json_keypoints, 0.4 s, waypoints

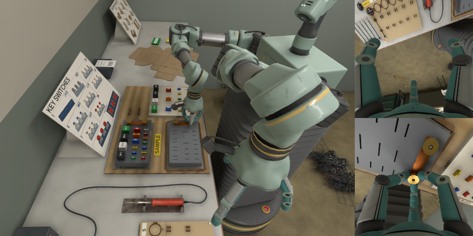R 386 -52 64, 0 0 -100, -29 -96 0, 19, tips 0 -19 146, 15 9 146, -15 9 146. L 430 439 353, 0 0 -100, 0 -100 0, 142, tips 0 82 147, 71 -41 147, -71 -41 147. Base. Camera 617 605 754, -17 -69 -70, -98 21 4
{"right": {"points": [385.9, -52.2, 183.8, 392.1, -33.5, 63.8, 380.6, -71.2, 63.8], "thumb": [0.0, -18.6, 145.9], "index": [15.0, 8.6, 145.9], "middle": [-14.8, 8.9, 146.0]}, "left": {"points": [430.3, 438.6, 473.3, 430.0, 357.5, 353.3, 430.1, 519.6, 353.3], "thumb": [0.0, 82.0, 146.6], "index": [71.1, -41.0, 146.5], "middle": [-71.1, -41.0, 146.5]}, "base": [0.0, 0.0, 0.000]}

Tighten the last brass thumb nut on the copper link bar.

{"right": {"points": [386.7, -51.4, 184.6, 399.6, -49.7, 64.6, 375.3, -53.9, 64.5], "thumb": [0.0, -6.8, 139.9], "index": [-0.5, 0.1, 136.9], "middle": [0.8, -0.4, 136.8]}, "left": {"points": [430.6, 438.7, 473.1, 430.2, 357.8, 353.1, 430.3, 519.9, 353.2]}, "base": [0.0, 0.1, 0.000]}
